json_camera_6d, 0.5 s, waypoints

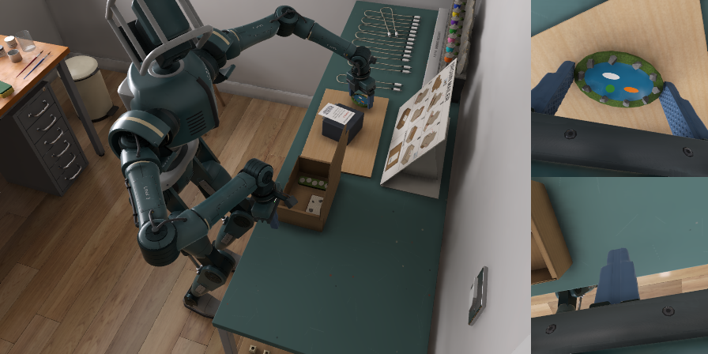R 26 133 1304, 21 69 69, -34 72 -61, 0. L 376 -308 1811, 17 58 80, 60 59 -55, 91. Base. Camera 1220, -5 -66 -75
{"right": {"position": [0.026, 0.133, 1.304], "rotation": [0.917, 0.102, -0.386, -0.337, 0.717, -0.611], "gripper": 0.000}, "left": {"position": [0.376, -0.308, 1.811], "rotation": [0.785, -0.567, 0.249, 0.597, 0.585, -0.549], "gripper": 0.091}, "base": [0.000, 0.000, 0.000]}

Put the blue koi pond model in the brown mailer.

{"right": {"position": [0.026, 0.132, 1.304], "rotation": [0.917, 0.101, -0.386, -0.337, 0.717, -0.611], "gripper": 0.000}, "left": {"position": [0.375, -0.324, 1.793], "rotation": [0.783, -0.569, 0.253, 0.601, 0.584, -0.545], "gripper": 0.087}, "base": [0.000, -0.001, 0.000]}
